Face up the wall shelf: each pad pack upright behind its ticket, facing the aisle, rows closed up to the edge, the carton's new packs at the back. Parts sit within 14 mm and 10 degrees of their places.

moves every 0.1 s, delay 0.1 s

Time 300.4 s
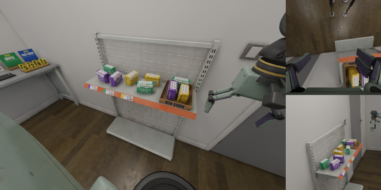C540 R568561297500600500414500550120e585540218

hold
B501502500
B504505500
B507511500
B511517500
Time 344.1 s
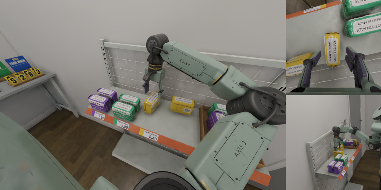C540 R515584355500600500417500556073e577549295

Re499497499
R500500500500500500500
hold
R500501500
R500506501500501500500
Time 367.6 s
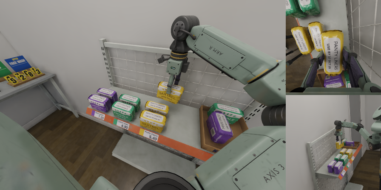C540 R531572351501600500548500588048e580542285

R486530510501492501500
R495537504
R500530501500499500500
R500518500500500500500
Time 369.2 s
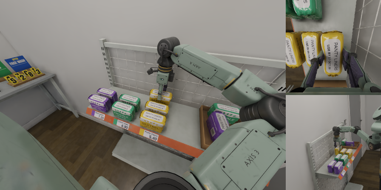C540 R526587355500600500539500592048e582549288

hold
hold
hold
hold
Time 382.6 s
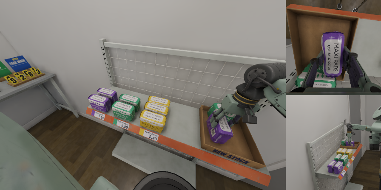C540 R589596313500600500404500529049e594558226

hold
hold
hold
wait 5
R500493500
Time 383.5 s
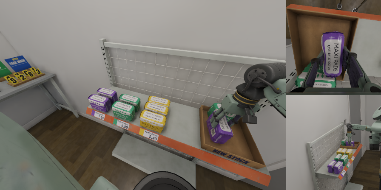C540 R589596313500600500404500529047e594558226

R500484500
R500466500
R499452500
R496449502500502500500e492472509
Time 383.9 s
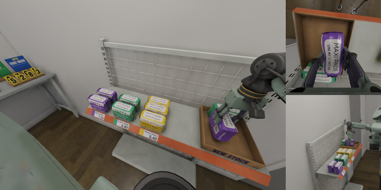C540 R589583313500600500404500529047e593552228

R490458505500504500500e491472510
R477474513500508500500e492476513
R463490520500512500500e493479518
R451498526500516500500
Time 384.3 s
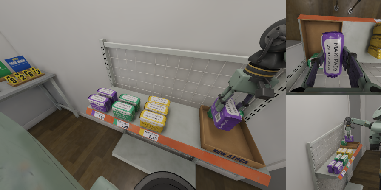C540 R582571316500600500407500537047e590544232

R445500529500519500500
R442500531500520500500e495487539
R442500531500520500500e498496546
R442500531501520501500e498502551
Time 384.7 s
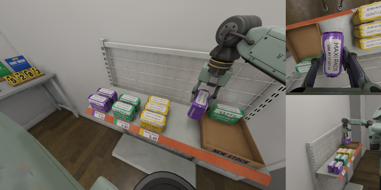C540 R557571330501600499422501563047e587535249

R443500530501520501500e493500552
R443500530500520501500e489501555
R441500531500520500500e485504559
R442500531501520500500e479502556
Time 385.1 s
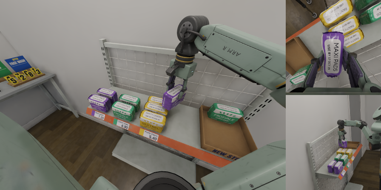C540 R532571343501600499443501582047e582536273

R443500531501520501500e475504556
R444500530501520501500e470500550
R442500531500520501500e465503552
R442500530500520500500e460500546
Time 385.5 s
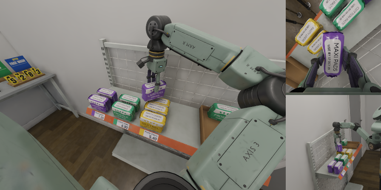C540 R508571356500600499469501595047e569536295

R443500531501520500500e457502544
R444500531501520500500e454504541
R443500531501520501500e450501536
R441500531501520501500
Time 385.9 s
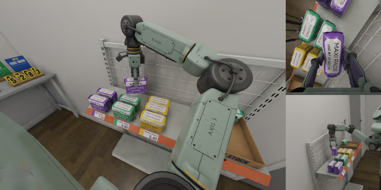C540 R484571369500600499498501600047e549537313

R444500531501520500500
R445500531501520500500
R445502530501519500500
R454508525502516500500
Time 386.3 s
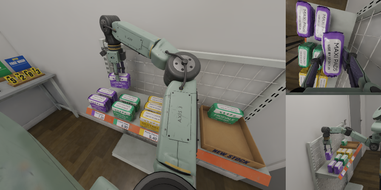C540 R460571381500600498526501597047e523537323

R465517520502513500500
R481529513501508501500
R491537507501504501500
R499531503
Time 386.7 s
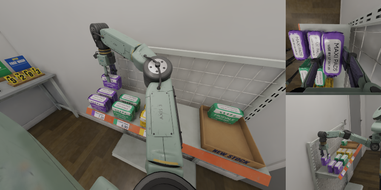C540 R449582387500600499539501592047e513542327

R501519501
R501507501
R501502500
hold
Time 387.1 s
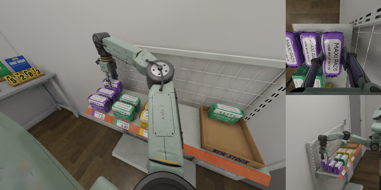C540 R449587387500600500539500592047e515544328

hold
hold
hold
hold
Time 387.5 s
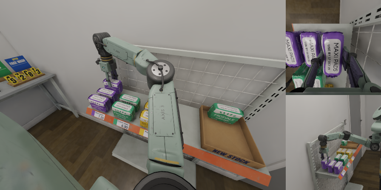C540 R450587387500600500539500592047e515544328

hold
hold
hold
hold
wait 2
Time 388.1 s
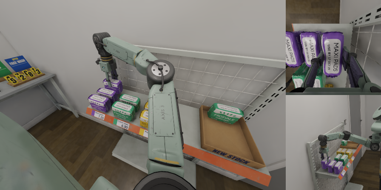C540 R450587387500600500539500592047e515544328

hold
hold
hold
R500505500
R500511500500499500500
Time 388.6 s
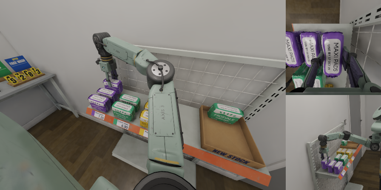C540 R450587387500600500539500592047e516545328

R500516500
R500518500
R500515500
R500511500
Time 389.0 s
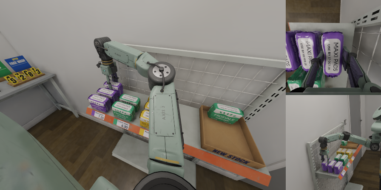C540 R449594387500600500538500593047e517547329

R500507500
R500505500500500500510
R500502500
R500500500
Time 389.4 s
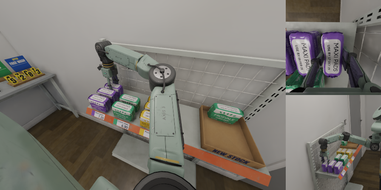C540 R449597387500600500538500593050e518548329

hold
hold
hold
hold
R500492500
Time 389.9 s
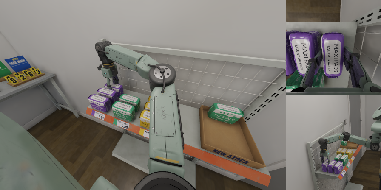C540 R449597387500600500538500593057e518548329

R500484500
R500477501
R502478503500500500460
R504483510500500500460
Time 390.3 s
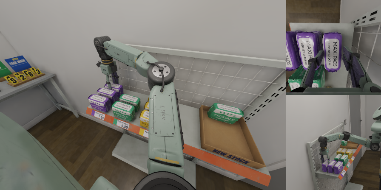C540 R450589388500600500538500593056e516545328

R507492516500500500460
R508498520500500500460
R509502520500500499466
R506508516
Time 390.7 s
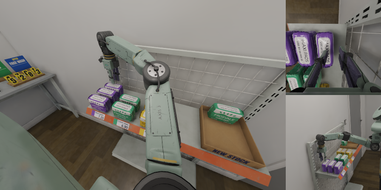C540 R453587395500600500538500593024e511546329

R504514511
R502521505
R501527502
R500530500
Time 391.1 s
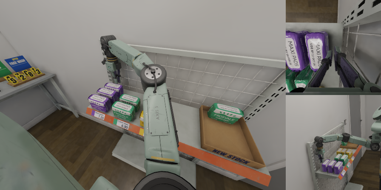C540 R454595398500600500538500593006e511550330

R500527499
R499521497
R498512495500500501500
R496505491
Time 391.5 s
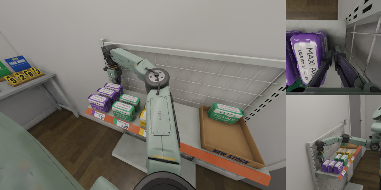C540 R453604397500600500538500593006e515554331

R496502488
R495500488
R495500489
R496500492
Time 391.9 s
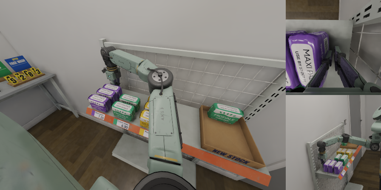C540 R452604392500600500538500593006e518553331

R498500495
R499500498
hold
hold
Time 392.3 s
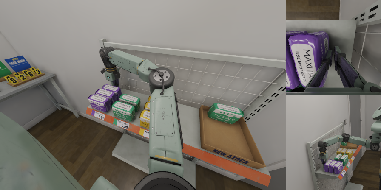C540 R451604391500600500538500593006e518553331

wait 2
R502493505
R505483510
R507465507
R511453500
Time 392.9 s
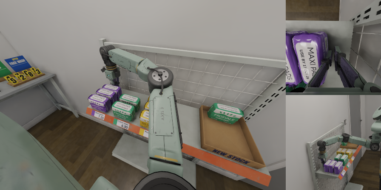C540 R452601393500600500538500593006e517552330

R524456491
R539471484500500500540
R553486480500500500540
R561495477499500500540
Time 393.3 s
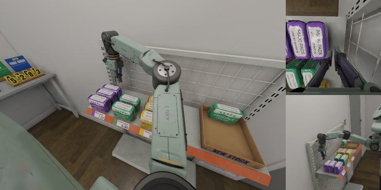C540 R461585390500600500538500593007e523544326

R565500475499500499540
R565501474499500499540
R565500474
R565500474e551496462
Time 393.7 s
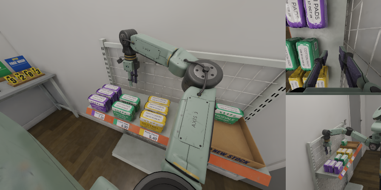C540 R490583379500600501538499593043e554540312

R564501474
R563501475
R566501474499501500500
R565501474
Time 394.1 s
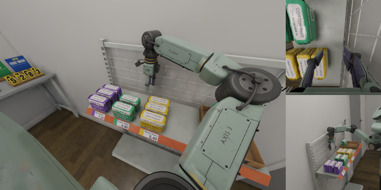C540 R517583368500600501538499593061e573541295

R563501475
R565501475
R564500475
R565500474
